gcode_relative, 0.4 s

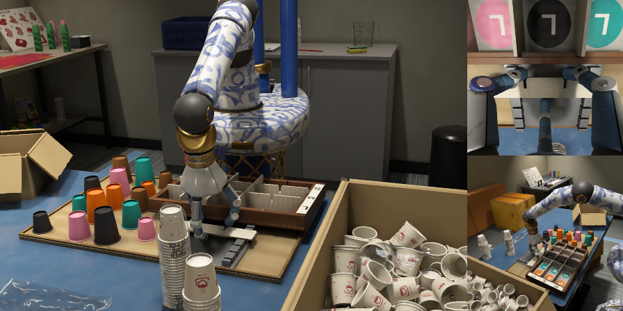R 610 18 39, -17 4 -98, 67 74 -9, 59, tips 0 -37 147, 32 18 147, -32 19 147. Base. Camera 1575 227 546, -93 -15 -34, -14 99 -4

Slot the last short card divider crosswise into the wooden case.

G91 G1 X-0.6 Y-0.4 Z-1.9 A0.0 B0.0 C0.0 S58.8
